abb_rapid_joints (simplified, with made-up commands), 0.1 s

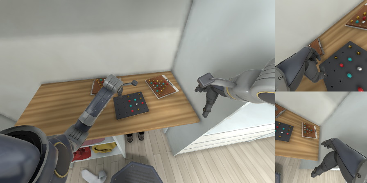R joints 58 94 -56 127 80 -100 64, 390 -181 297, 0 0 -100, 100 2 0, 96, tips 15 -12 123, 21 106 124, 4 106 125, -13 107 122, -28 104 102. L joints 38 36 -56 103 5 -95 44, 524 216 87, 0 0 -100, -93 -38 0, 11, tips 18 -29 106, 17 -65 108, 6 -44 74, -10 -40 66, -21 -39 59. Torso joints 561. Base. Camera 110 15 620, 65 13 -75, 19 -98 0
T_ROB_R: MoveAbsJ [57.8,94.2,-55.6,127.3,79.6,-100.4,64.3], v10, fine, tool0;
T_ROB_R: g_MoveTo 96.0;
T_ROB_R: Set_thumb [14.9,-12.1,123.1];
T_ROB_R: Set_index [21.1,105.7,124.2];
T_ROB_R: Set_middle [3.9,106.3,125.3];
T_ROB_R: Set_ring [-12.5,106.7,121.6];
T_ROB_R: Set_little [-28.2,104.4,102.2];
T_ROB_L: MoveAbsJ [37.8,35.7,-55.8,102.7,4.9,-94.9,43.8], v10, fine, tool0;
T_ROB_L: g_MoveTo 10.9;
T_ROB_L: Set_thumb [17.7,-28.5,105.9];
T_ROB_L: Set_index [17.5,-65.2,107.6];
T_ROB_L: Set_middle [5.8,-43.6,74.2];
T_ROB_L: Set_ring [-10.0,-40.3,66.1];
T_ROB_L: Set_little [-21.4,-39.0,59.4];
Set_torso [560.8];
Set_base [0.0,0.0,0.0];

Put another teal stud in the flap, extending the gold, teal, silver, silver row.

T_ROB_R: MoveAbsJ [57.8,94.2,-55.5,127.2,79.7,-100.5,64.3], v10, fine, tool0;
T_ROB_L: MoveAbsJ [39.8,33.3,-59.7,105.6,7.5,-91.5,39.0], v200, fine, tool0;
T_ROB_L: g_MoveTo 11.1;
T_ROB_L: Set_thumb [17.6,-28.3,106.0];
T_ROB_L: Set_index [17.2,-65.2,107.6];
T_ROB_L: Set_middle [6.2,-43.7,73.9];
T_ROB_L: Set_ring [-10.0,-40.4,65.6];
T_ROB_L: Set_little [-21.1,-39.1,59.6];
Set_base [-0.1,0.0,0.0];
